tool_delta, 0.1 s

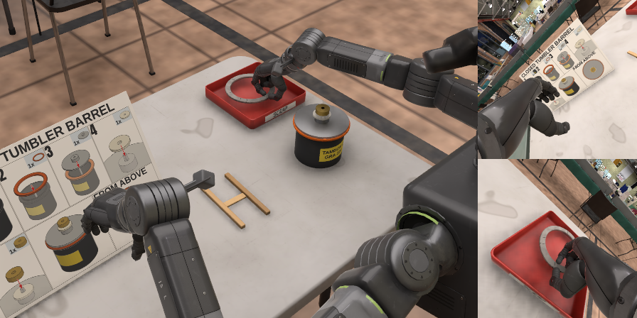R 84 1040 1444, -2 100 0, -77 -1 64, 2, tips 18 34 106, 19 57 109, 7 45 63, -10 43 56, -22 42 51. L -187 816 735, -12 99 8, 65 14 -75, 60, tips 15 -9 125, 21 -84 126, 4 -84 125, -12 -85 122, -27 -87 109. Base. Camera 1062, 0 66 75, 100 -1 0

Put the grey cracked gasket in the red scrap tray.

R501500516499501499498t502517491i504482487m500500500r500499500l500500500 L500500500500500500501t500500500i500500500m500500500r500500500l500500500 B500500500
